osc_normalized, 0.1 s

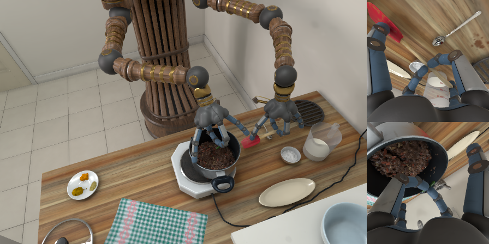R 982 -18 199, 59 11 -80, 79 16 60, 1, tips 0 -10 162, 121 0 175, 0 11 162, -121 0 174. L 934 280 89, 22 -2 -97, -97 7 -22, 5, tips 0 12 162, 120 -1 175, 0 -12 162, -117 0 176. Camera 1453 -260 1004, -62 13 -78, 30 95 -8

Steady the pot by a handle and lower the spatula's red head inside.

[0.000, 0.000, 0.000, 0.000, 0.000, 0.000, 1.00, 0.000, 0.000, 0.000, 0.000, 0.000, 0.000, 0.006, -0.008, -0.003, 0.000, 0.000, 0.000, 0.000, 0.000, 0.000, 0.000, 0.000, 0.000, 1.00, 0.000, 0.000, 0.000, 0.000, 0.000, 0.000, 0.000, 0.000, 0.000, 0.000, 0.000, 0.000]
